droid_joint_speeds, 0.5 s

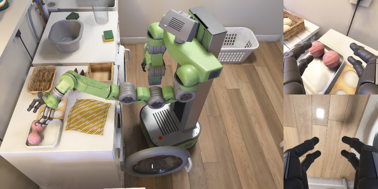R joints 104 -27 35 97 134 129 39, 10 -482 421, -1 -3 -100, 99 -17 0, 50, tips 18 -33 146, 18 33 147, -18 33 147, -18 -33 146. L joints -15 69 30 25 -5 -84 141, 860 104 959, 83 25 -50, 28 -96 -1, 85, tips 18 50 146, 18 -51 147, -18 -51 147, -18 51 147. Torso joints 356. Base. Camera 585 845 1914, -22 -57 -79, -93 36 0

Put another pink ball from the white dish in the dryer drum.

[0.00, 0.00, 0.00, 0.00, 0.00, 0.00, 0.00, 0.60, 0.000, 0.000, 0.000, 0.000, 0.000, 0.000, 0.000, 0.000, 0.000, 0.000, 0.000, 0.000, 0.00, 0.11, -0.11, -0.06, -0.04, 0.07, 0.01, 0.32, 0.000, 0.000, 0.000, 0.000, 0.000, 0.000, 0.000, 0.000, 0.000, 0.000, 0.000, 0.000, 0.000, 0.000, 0.000, 0.000]
